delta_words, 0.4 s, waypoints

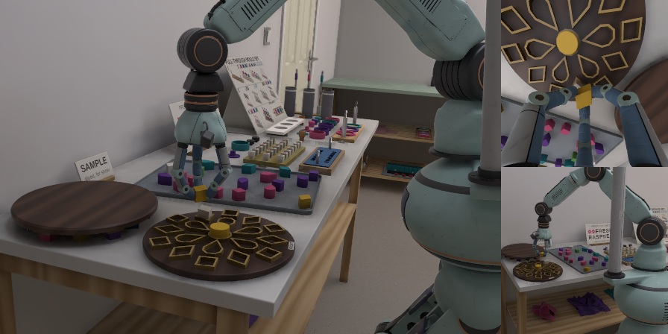R -79 287 847, 1 100 0, -95 1 30, 24, tips 0 -21 147, 17 9 146, -17 10 146. Base. Camera 365, 1 27 96, 100 -5 0

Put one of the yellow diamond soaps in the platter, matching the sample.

R left 9 down 5 near 98 cw 11 close 15t500506498i494496497m506496497 B500500500
